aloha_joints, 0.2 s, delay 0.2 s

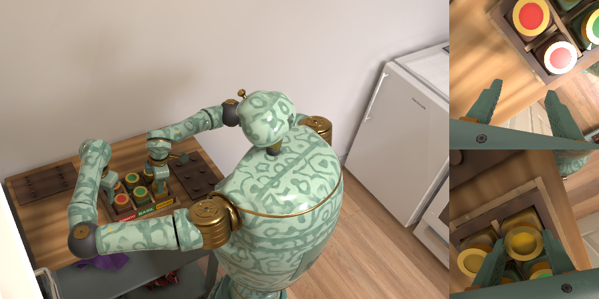R joints 81 -3 -85 82 -144 114 166, 419 85 948, 0 0 -100, -87 50 0, 46. L joints 80 53 -73 103 120 -117 -161, 480 277 989, 0 -1 -100, -93 -37 0, 57. Torso joints 347. Base. Camera -378 824 2238, 41 -57 -71, -74 -66 10
[1.396, 0.919, -1.279, 1.791, 2.100, -2.036, -2.814, 0.52, 1.416, -0.045, -1.484, 1.439, -2.507, 1.996, 2.896, 0.42, 0.347, 0.000, 0.000, 0.000]

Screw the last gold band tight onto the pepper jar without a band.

[1.396, 0.920, -1.279, 1.793, 2.100, -2.035, -2.814, 0.52, 1.415, -0.043, -1.485, 1.436, -2.507, 1.993, 2.892, 0.52, 0.347, 0.000, 0.000, 0.000]
